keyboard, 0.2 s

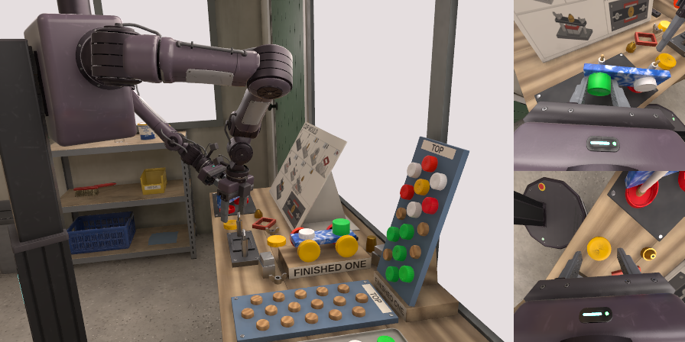R -94 431 1106, -16 98 13, 64 0 77, 66. L -111 425 1334, 72 58 -39, -48 0 -88, 41. Base. Camera 474, -1 26 97, 100 5 0

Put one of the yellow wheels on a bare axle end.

R> a3 f19 w2 L> x10
